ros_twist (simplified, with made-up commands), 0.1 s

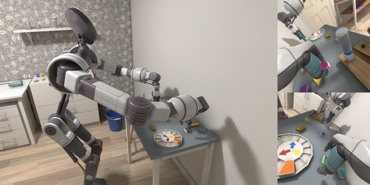R 798 -155 75, -1 -1 -100, -25 97 0, 46, tips 21 12 154, 22 103 155, 9 54 92. L 635 211 63, 1 0 -100, -11 99 0, 14, tips 21 -33 153, 23 -81 155, 9 -54 85. Base. Camera 439 -1241 828, 3 92 -40, 100 -4 -3

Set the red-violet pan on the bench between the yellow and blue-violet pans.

right_twist: {linear: {x: 0.061, y: 0.069, z: -0.065}, angular: {x: 0.02, y: 0.01, z: -0.37}}
right_gripper: {position: 0.045}
right_thumb: {thumb_x: 0.000, thumb_y: 0.000, thumb_z: 0.000}
right_index: {index_x: 0.000, index_y: 0.000, index_z: 0.000}
right_middle: {middle_x: 0.000, middle_y: 0.000, middle_z: 0.000}
left_twist: {linear: {x: 0.163, y: -0.171, z: -0.029}, angular: {x: -0.01, y: 0.08, z: -0.99}}
left_gripper: {position: 0.000}
left_thumb: {thumb_x: 0.000, thumb_y: 0.000, thumb_z: 0.000}
left_index: {index_x: 0.000, index_y: 0.000, index_z: 0.000}
left_middle: {middle_x: 0.000, middle_y: 0.000, middle_z: -0.011}
cmd_vel: {linear: {x: 0.000, y: 0.000}, angular: {z: 0.00}}
